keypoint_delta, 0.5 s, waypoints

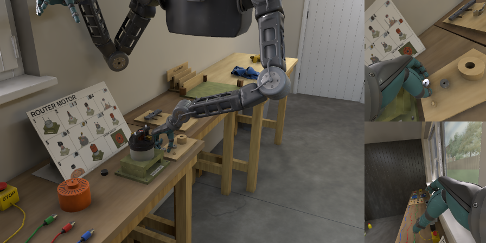R -405 123 1182, 22 62 -75, -74 -39 -54, 96, tips 15 -12 123, 21 106 124, 4 106 125, -13 107 122. L -84 682 1278, -1 100 0, 88 1 -47, 35, tips 15 -22 124, 23 -72 125, 6 -71 125, -10 -40 66. Base. Camera 1548, 0 40 92, 100 1 0

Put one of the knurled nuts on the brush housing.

Rt500500500 L500501500481499509519499489t500494500i500507500m500508500r500500500
